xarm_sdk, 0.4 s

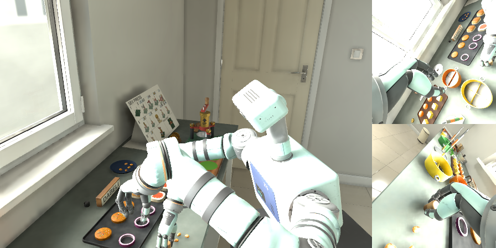R 462 24 821, -1 -1 -100, 65 76 -1, 15, tips 12 24 104, 18 51 105, 4 52 105. L 552 197 1090, 0 -1 -100, -70 71 -1, 29, tips 13 -18 105, 18 -60 106, 3 -61 105. Base. Camera 547 778 1531, -17 -92 -36, -98 18 1
right.set_servo_cartesian([462.0, 23.9, 820.7, -179.5, -0.1, 139.2])
right.set_gripper_position(155)
right.move_thumb(12.5, 23.9, 104.4)
right.move_index(17.8, 50.6, 105.5)
right.move_middle(3.6, 51.8, 105.1)
left.set_servo_cartesian([552.5, 196.6, 1090.0, -179.6, -0.1, -135.2])
left.set_gripper_position(308)
left.move_thumb(12.8, -18.4, 104.9)
left.move_index(17.8, -59.9, 105.8)
left.move_middle(3.3, -60.5, 104.9)
base.move(0.0, 0.0, 0.0)

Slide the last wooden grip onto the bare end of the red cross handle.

right.set_servo_cartesian([465.8, 10.2, 874.2, -179.5, -0.1, 137.7])
right.set_gripper_position(0)
right.move_thumb(13.7, 35.0, 101.7)
right.move_index(17.2, 42.8, 102.8)
right.move_middle(3.8, 49.3, 104.1)
left.set_servo_cartesian([552.5, 196.7, 1089.9, -179.7, 0.0, -135.2])
left.set_gripper_position(309)
left.move_thumb(13.0, -18.4, 104.9)
left.move_index(17.9, -59.8, 105.8)
left.move_middle(3.3, -60.2, 105.3)
base.move(0.1, 0.2, 0.0)
